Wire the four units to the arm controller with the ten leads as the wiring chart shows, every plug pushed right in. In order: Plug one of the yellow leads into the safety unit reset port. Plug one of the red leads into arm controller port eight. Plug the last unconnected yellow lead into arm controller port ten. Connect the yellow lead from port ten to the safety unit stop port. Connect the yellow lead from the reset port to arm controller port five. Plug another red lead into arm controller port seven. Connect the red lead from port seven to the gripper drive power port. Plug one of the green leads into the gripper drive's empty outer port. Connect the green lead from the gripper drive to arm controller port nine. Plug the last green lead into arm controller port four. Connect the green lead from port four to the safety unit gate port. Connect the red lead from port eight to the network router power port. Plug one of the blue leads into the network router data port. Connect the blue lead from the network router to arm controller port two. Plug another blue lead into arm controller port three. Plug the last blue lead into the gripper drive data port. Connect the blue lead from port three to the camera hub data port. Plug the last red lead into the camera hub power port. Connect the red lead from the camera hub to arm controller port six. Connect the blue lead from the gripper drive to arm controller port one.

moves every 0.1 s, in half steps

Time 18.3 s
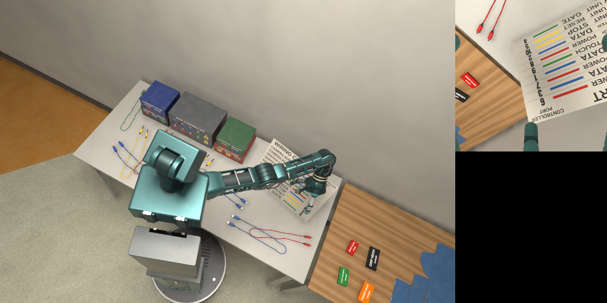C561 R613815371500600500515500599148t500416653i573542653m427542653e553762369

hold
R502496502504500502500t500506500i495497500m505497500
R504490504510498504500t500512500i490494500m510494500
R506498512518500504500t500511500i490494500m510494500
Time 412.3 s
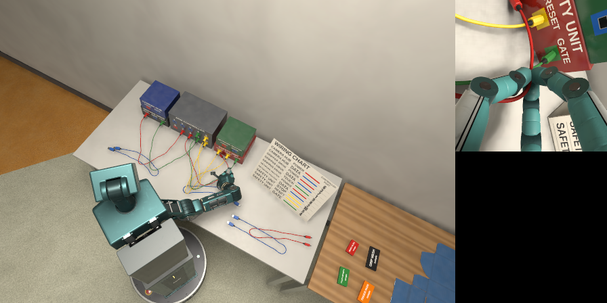C561 R529892432520551584590457504000t500493654i506504654m495503654e472849359

R502478490514504496500
R502478490514504496500
R500478490514504496500
R500476490514506496500
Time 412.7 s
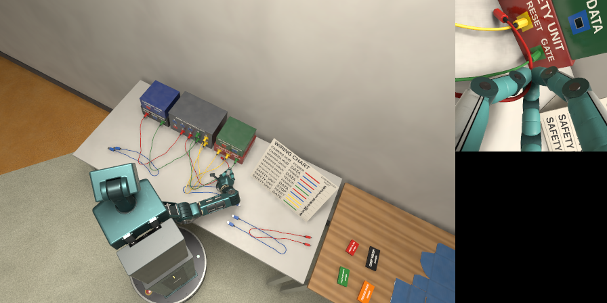C561 R529887430525541588589454497000t500493654i506504654m495503654e468852356

R500474488512508496500
R500474486512510496500
R498476484514512496500
R498474482514512496500
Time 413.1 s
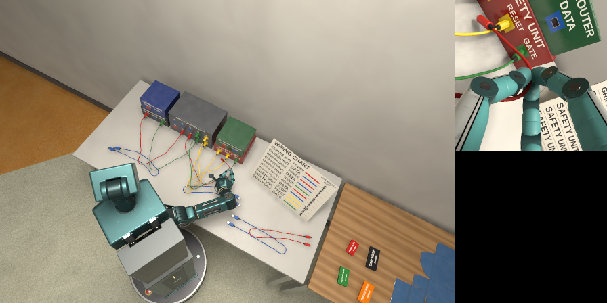C561 R529881427532531589587452486000t500493654i506504654m495503653e463856353

R498472480514512494500
R498472482514512494500
R498474484512512496500
R498476484512512496500
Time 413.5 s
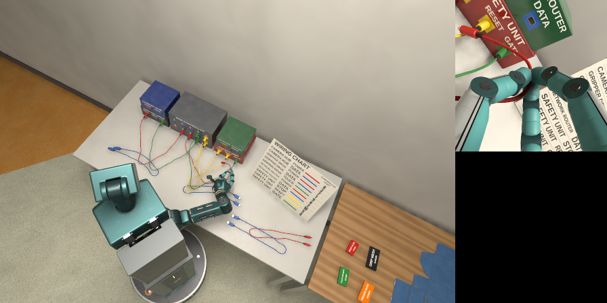C561 R529875423540523589583451475000t500493654i506504654m495503653e456859349

R498478486512510496500
R498486490508508496500
R500492496
hold
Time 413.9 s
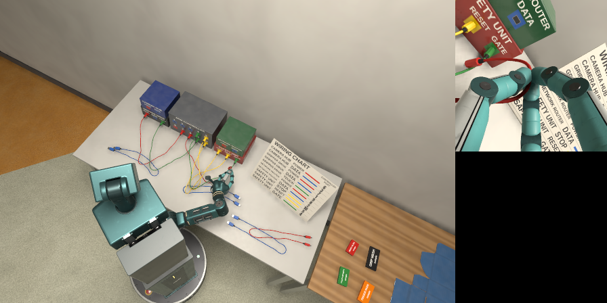C561 R529871420547516587580450466000t500493654i506504654m495503653e452861348

hold
hold
R500492500500506500500
R502482498500512500500
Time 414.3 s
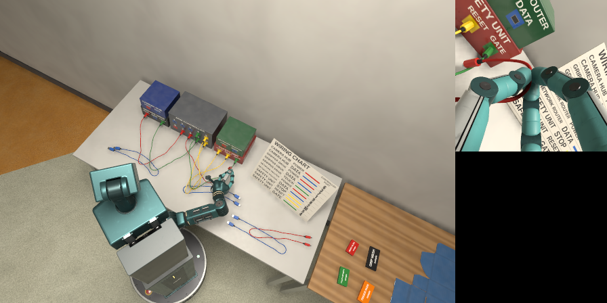C561 R529870420549515586579450464000t500493654i506504654m495503653e452861348

R500476496500516500500
R500474494500518500500
R502478494500518500500
R504482494500518500500
